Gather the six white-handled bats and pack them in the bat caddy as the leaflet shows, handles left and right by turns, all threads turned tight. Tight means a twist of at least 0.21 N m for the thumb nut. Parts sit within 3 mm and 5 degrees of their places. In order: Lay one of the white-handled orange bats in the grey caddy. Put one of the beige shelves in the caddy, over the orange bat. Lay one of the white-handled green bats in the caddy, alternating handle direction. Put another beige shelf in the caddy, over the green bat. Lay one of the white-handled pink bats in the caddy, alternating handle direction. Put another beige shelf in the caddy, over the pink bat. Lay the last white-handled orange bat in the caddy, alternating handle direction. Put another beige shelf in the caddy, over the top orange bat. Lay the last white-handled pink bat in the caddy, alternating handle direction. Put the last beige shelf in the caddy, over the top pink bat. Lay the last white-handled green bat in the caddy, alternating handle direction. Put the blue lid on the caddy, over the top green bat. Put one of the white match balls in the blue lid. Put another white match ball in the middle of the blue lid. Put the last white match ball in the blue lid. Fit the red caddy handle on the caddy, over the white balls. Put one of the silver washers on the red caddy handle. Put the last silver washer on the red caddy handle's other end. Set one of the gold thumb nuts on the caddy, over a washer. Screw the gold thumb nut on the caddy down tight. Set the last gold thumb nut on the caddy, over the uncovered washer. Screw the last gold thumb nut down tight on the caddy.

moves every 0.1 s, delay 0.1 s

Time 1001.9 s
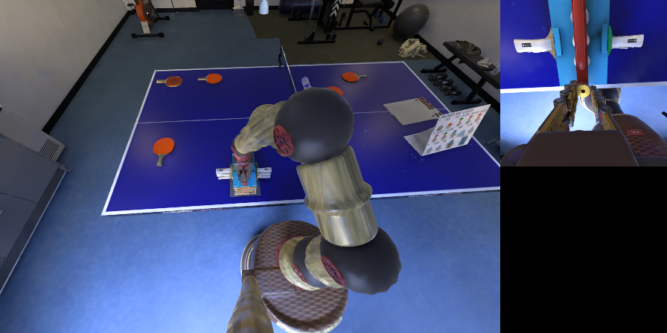C560 R493703347500600500600500507026e524549292 E497560

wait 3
R501500498
R500500499
hold
R501501500
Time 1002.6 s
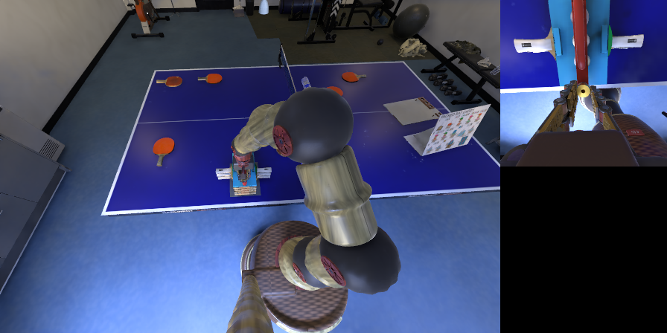C560 R492703347501600500600499507026e523550292 E497560

R502500500
R503500499
R503500498
R503501497
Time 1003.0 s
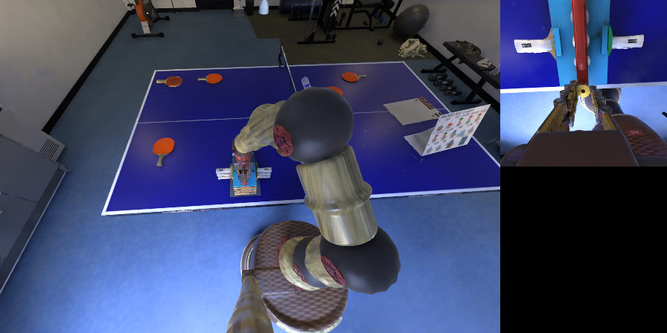C560 R493703348500600500600500507026e524550292 E497560

R503501496
hold
R502500495
R501501495
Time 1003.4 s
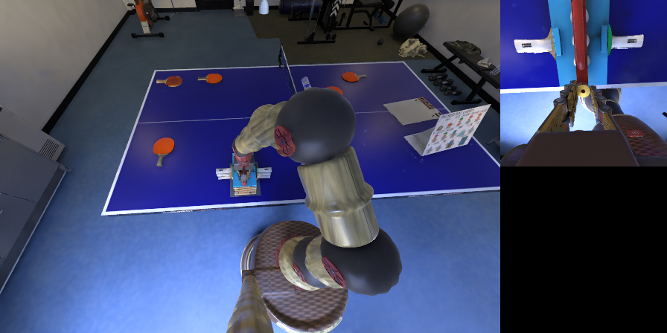C560 R493703347500600501600500506026e524549292 E497560

R499501497
R501500499
R503500499
hold
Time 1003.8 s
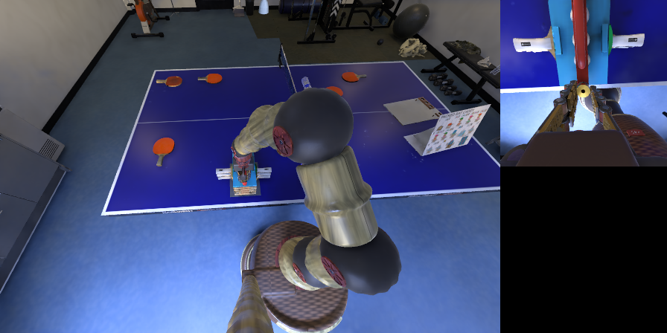C560 R493704347500600500600500507026e524550292 E497560

R502500498
R502501498
R502501499
R502501499
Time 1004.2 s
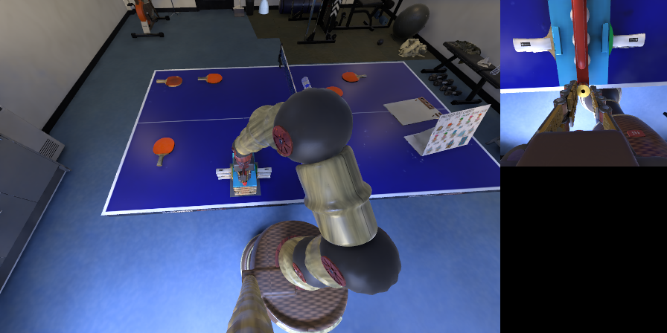C560 R493704347500600500600500507026e524550292 E497560

R501502499500500500500
hold
R501502499500500501500
R501501499
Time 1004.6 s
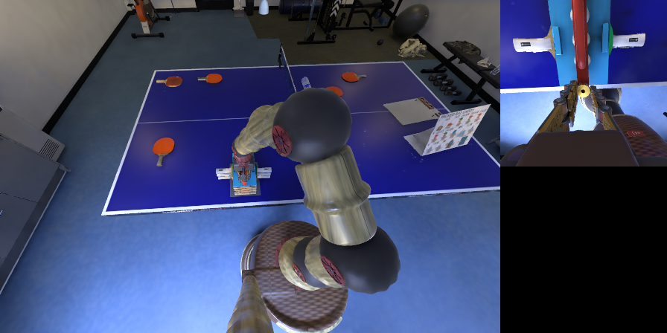C560 R492704347500600500600500507026e523550293 E497560

hold
R501500499
R501500498
hold
R500500499
